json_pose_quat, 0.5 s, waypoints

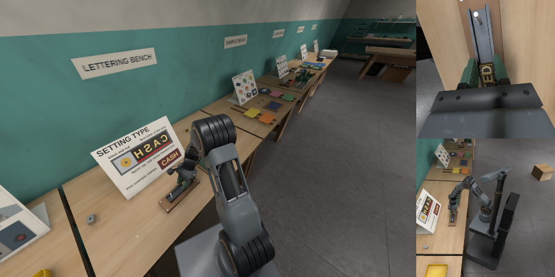R 436 87 63, -20 44 -87, 91 41 0, 32. Base. Camera 16 131 732, 68 -31 -66, -42 -91 0
{"arm": {"position": [0.436, 0.087, 0.063], "rotation": [0.211, -0.527, -0.812, -0.135], "gripper": 0.032}, "base": [0.000, 0.000, 0.000]}

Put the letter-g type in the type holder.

{"arm": {"position": [0.437, 0.085, 0.081], "rotation": [0.210, -0.530, -0.810, -0.135], "gripper": 0.031}}
